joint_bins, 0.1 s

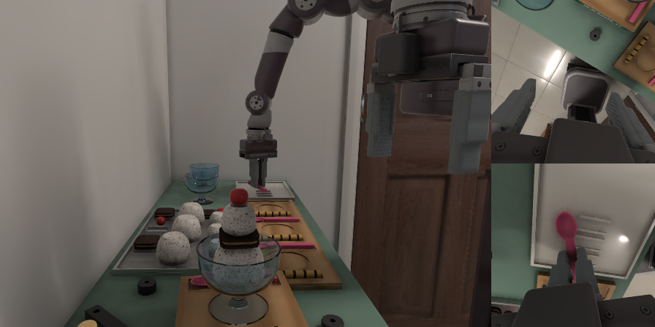R joints 35 53 28 80 -1 19 55, 396 -423 45, -1 0 -100, -100 -2 1, 12. L joints 0 32 22 86 0 40 0, 495 186 221, 0 0 -100, 0 -100 0, 94. Torso joints 808. Base. Camera 797 450 272, -38 -91 -18, -92 38 1

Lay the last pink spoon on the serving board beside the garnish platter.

123 126 129 133 129 124 96 26 128 127 129 127 128 128 128 255 128 128 128 128
